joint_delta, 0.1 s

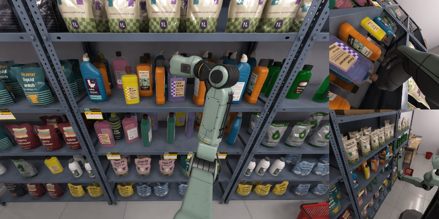R joints 23 61 109 58 -83 -100, 752 -70 1378, 100 -4 4, 5 100 0, 53, tips 19 20 149, 31 92 150, 8 92 150, -13 49 80. Torso joints 509. Base. Head 0 31. Camera 120 0 1513, 85 0 -52, 0 -100 0

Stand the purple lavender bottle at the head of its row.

R498502491498505494501t500500500i500500500m500500500r500500500
